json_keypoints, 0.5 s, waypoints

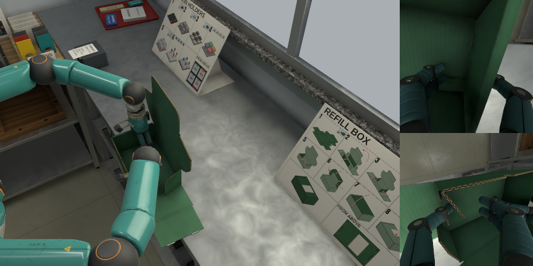R 543 -85 65, 10 46 -88, 11 88 47, 46, tips 0 -32 146, 12 31 147, -12 31 147. L 607 97 22, -2 6 -100, 0 100 6, 72, tips 0 45 145, 12 -46 147, -12 -43 146. Base. Camera 333 -738 948, 37 59 -72, 84 -54 0
{"right": {"points": [530.6, -139.5, 170.8, 539.0, -113.5, 49.4, 546.6, -55.7, 80.1], "thumb": [0.0, -32.0, 145.7], "index": [11.5, 31.0, 147.1], "middle": [-11.5, 31.0, 147.0]}, "left": {"points": [609.4, 90.2, 141.8, 607.3, 143.2, 24.7, 607.6, 51.0, 19.4], "thumb": [0.0, 44.9, 145.2], "index": [11.5, -45.8, 146.6], "middle": [-11.5, -43.1, 146.4]}, "base": [0.0, 0.0, 0.000]}

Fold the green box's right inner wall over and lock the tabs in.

{"right": {"points": [484.8, -190.3, 204.0, 519.1, -166.2, 84.8, 527.3, -99.7, 126.9], "thumb": [0.0, -39.0, 145.7], "index": [11.5, 37.4, 147.1], "middle": [-11.5, 37.4, 147.0]}, "left": {"points": [609.6, 88.2, 128.6, 606.5, 147.4, 13.7, 607.2, 51.7, 4.6], "thumb": [0.0, 45.2, 145.2], "index": [11.5, -45.8, 147.6], "middle": [-11.5, -49.1, 147.4]}}
